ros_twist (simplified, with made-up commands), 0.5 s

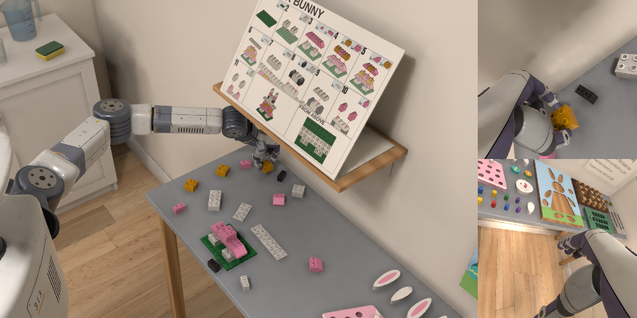R 445 -238 1027, 0 0 -100, 100 0 0, 96, tips 15 -12 123, 21 106 124, 4 106 125, -13 107 122, -28 104 102. L 603 604 839, 0 0 -100, -85 -52 0, 15, tips 15 -24 124, 16 -65 125, 6 -44 69, -10 -40 61, -21 -40 55. Base. Camera 449 -612 1944, 4 75 -66, 100 -6 0

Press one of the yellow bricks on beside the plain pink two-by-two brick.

right_twist: {linear: {x: 0.000, y: 0.000, z: 0.000}, angular: {x: 0.00, y: 0.00, z: 0.00}}
right_gripper: {position: 0.096}
right_thumb: {thumb_x: 0.000, thumb_y: 0.000, thumb_z: 0.000}
right_index: {index_x: 0.000, index_y: 0.000, index_z: 0.000}
right_middle: {middle_x: 0.000, middle_y: 0.000, middle_z: 0.000}
right_ring: {ring_x: 0.000, ring_y: 0.000, ring_z: 0.000}
right_little: {little_x: 0.000, little_y: 0.000, little_z: 0.000}
left_twist: {linear: {x: -0.109, y: -0.191, z: 0.041}, angular: {x: 0.00, y: 0.00, z: 0.00}}
left_gripper: {position: 0.000}
left_thumb: {thumb_x: 0.000, thumb_y: 0.000, thumb_z: 0.000}
left_index: {index_x: -0.001, index_y: 0.003, index_z: -0.001}
left_middle: {middle_x: 0.000, middle_y: 0.000, middle_z: -0.009}
left_ring: {ring_x: 0.000, ring_y: -0.002, ring_z: -0.006}
left_little: {little_x: -0.001, little_y: -0.003, little_z: -0.005}
cmd_vel: {linear: {x: 0.000, y: 0.000}, angular: {z: 0.000}}
